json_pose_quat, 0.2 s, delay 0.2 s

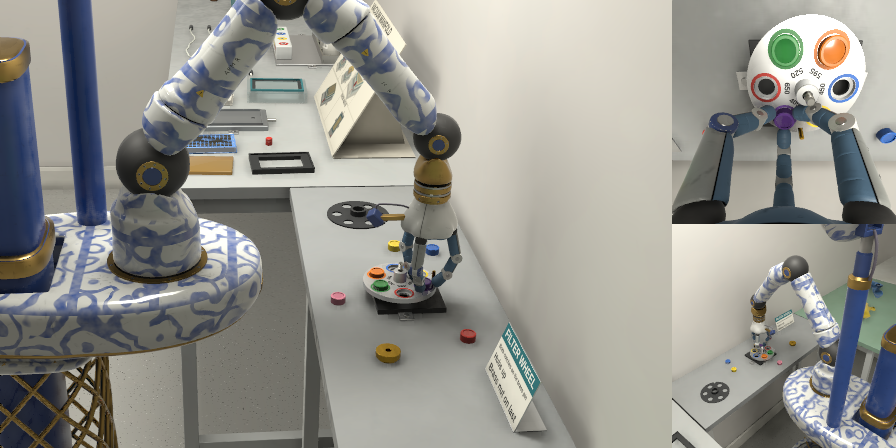R 496 -30 45, 0 0 -100, 49 87 0, 24, tips 0 -19 146, 17 10 146, -18 10 146. Base. Camera 161 -1380 817, 12 89 -44, 99 -12 4
{"arm": {"position": [0.496, -0.030, 0.045], "rotation": [0.000, -0.255, -0.967, 0.001], "gripper": 0.024, "thumb": [0.000, -0.019, 0.146], "index": [0.017, 0.010, 0.146], "middle": [-0.018, 0.010, 0.146]}, "base": [0.000, 0.000, 0.000]}

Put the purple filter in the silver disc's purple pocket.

{"arm": {"position": [0.496, -0.029, 0.045], "gripper": 0.031, "thumb": [0.000, -0.022, 0.146], "index": [0.020, 0.012, 0.146], "middle": [-0.021, 0.012, 0.146]}}
